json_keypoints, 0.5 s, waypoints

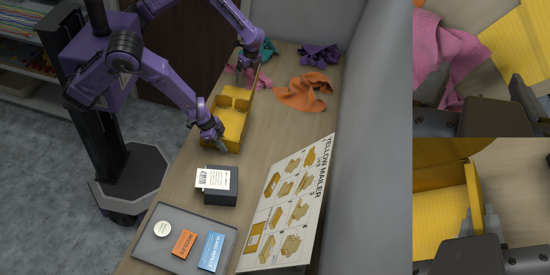R 550 -169 826, 53 -3 -85, -6 -100 0, 13. L 584 234 857, 0 0 -100, -73 -69 0, 90. Base. Camera 634 -915 1766, -13 63 -76, 98 22 1
{"right": {"points": [486.8, -165.8, 927.6, 551.0, -152.3, 825.7, 549.1, -185.7, 825.6]}, "left": {"points": [583.6, 234.1, 977.2, 543.6, 196.2, 857.3, 623.5, 271.6, 857.1]}, "base": [0.0, 0.0, 0.000]}

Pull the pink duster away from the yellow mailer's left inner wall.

{"right": {"points": [487.3, -166.7, 921.8, 553.2, -155.5, 821.1, 551.8, -184.4, 821.1]}, "left": {"points": [611.7, 232.4, 976.9, 557.6, 227.2, 856.6, 666.9, 238.3, 857.1]}, "base": [0.0, 0.0, -0.001]}
